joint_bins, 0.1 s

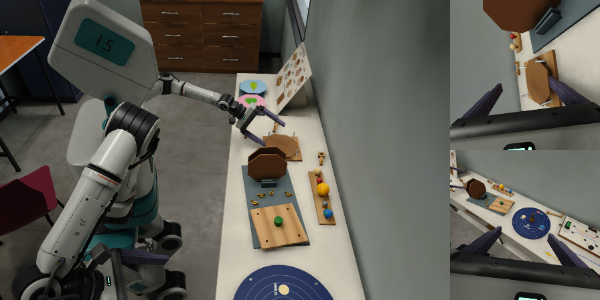R joints 158 8 67 122 55 102 -144, 184 -479 325, 73 18 -66, 21 -98 -2, 128. L joints 58 62 -70 94 -111 22 -75, 655 259 88, 77 -42 -48, -49 10 -87, 127. Torso joints 293. Base. Camera 249 -797 986, 13 74 -67, 98 -18 -1

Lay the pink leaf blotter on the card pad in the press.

128 128 128 128 128 128 128 255 126 130 129 131 126 128 131 253 128 128 128 128
